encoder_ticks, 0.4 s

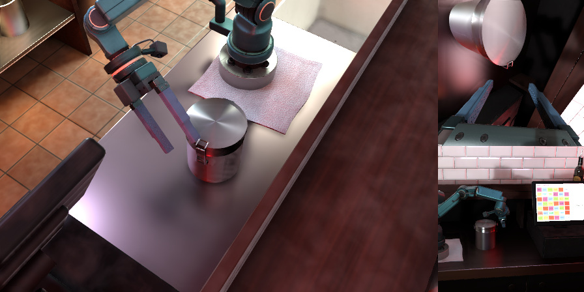R joints 16 40 61 54 86 -23, 373 65 178, 17 79 -59, -8 61 79, 80. Camera 680 324 766, -48 -28 -83, -54 84 3
2225,2506,2745,2659,3023,1782,80

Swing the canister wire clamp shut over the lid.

2248,2535,2654,2655,3077,1819,80
